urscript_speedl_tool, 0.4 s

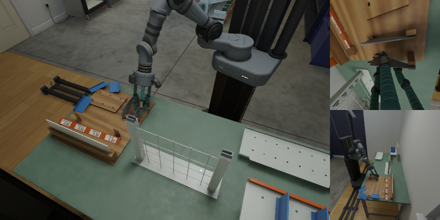R -145 719 638, -17 91 -39, -12 37 92, 44. Base. Camera 768, -2 75 66, 100 3 0

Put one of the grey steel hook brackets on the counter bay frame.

speedl(in_tool([0.000, -0.001, 0.001, -0.01, 0.01, 0.01]), a=5)
rq_move(251)
set_base([0.000, 0.000, 0.000])
